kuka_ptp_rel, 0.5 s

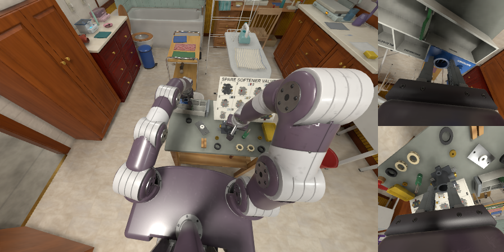R joints -4 10 14 131 -50 9 68, 405 -189 179, 33 -9 -94, 25 97 0, 32. L joints -10 69 4 50 -12 39 31, 682 113 69, 32 8 -94, -23 97 0, 36. Torso joints 730. Base. Camera 12 8 772, 53 6 -85, 12 -99 0

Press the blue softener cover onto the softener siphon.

R: PTP_REL {A1 0.00, A2 0.09, A3 -0.09, A4 -0.01, A5 0.08, A6 0.01, A7 -0.08}
L: PTP_REL {A1 -0.08, A2 -0.03, A3 0.07, A4 0.06, A5 -0.41, A6 -0.06, A7 0.33}
L: GRIP(53.7)
